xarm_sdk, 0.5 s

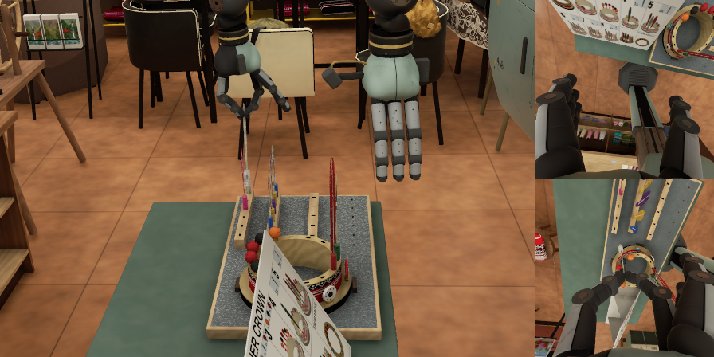R 599 -236 1153, -6 -1 -100, -98 -18 6, 0, tips 0 -8 144, 23 82 143, 0 6 146, -23 85 142. L 387 214 1258, 0 0 -100, 0 -100 0, 126, tips 0 76 145, 23 -74 147, 0 -74 147, -23 -74 147. Base. Camera 589 1218 1727, -2 -89 -45, -100 5 -5
right.set_servo_cartesian([598.5, -235.5, 1153.0, 176.5, 0.0, -79.3])
right.set_gripper_position(0)
right.move_thumb(0.0, -7.8, 144.2)
right.move_index(23.0, 81.5, 143.3)
right.move_middle(0.0, 5.8, 146.0)
right.move_ring(-23.0, 85.0, 142.1)
left.set_servo_cartesian([387.4, 214.3, 1258.0, 180.0, 0.1, 0.1])
left.set_gripper_position(850)
left.move_thumb(0.0, 75.7, 144.9)
left.move_index(23.0, -74.0, 146.6)
left.move_middle(0.0, -74.0, 146.6)
left.move_ring(-23.0, -74.0, 146.6)
base.move(0.0, 0.0, 0.0)

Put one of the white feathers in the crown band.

right.set_servo_cartesian([573.6, -187.3, 1153.5, 175.9, 0.2, -58.0])
right.move_thumb(0.0, 15.1, 130.4)
right.move_index(23.0, 78.5, 144.6)
right.move_middle(0.0, -28.8, 121.5)
right.move_ring(-23.0, 79.4, 144.1)
left.set_servo_cartesian([387.0, 214.3, 1258.0, 180.0, 0.1, 0.1])
base.move(0.0, -0.1, 0.0)
